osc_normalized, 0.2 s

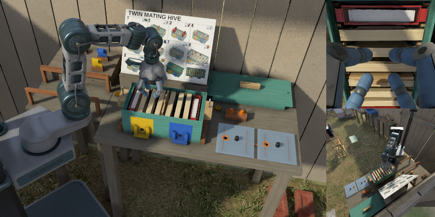R 537 -109 190, 0 0 -100, 100 -8 0, 41, tips 0 -30 158, 31 0 158, 0 30 158, -31 0 157. Base. Camera -160 -1023 1223, 45 54 -70, 78 -62 2

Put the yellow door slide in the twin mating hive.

[-0.002, 0.001, 0.153, 0.000, 0.000, 0.000, 0.49, 0.000, 0.000, 0.000, 0.000, 0.000, 0.000, 0.000, 0.000, 0.000, 0.000, 0.000, 0.000, 0.000, 0.000, 0.000]
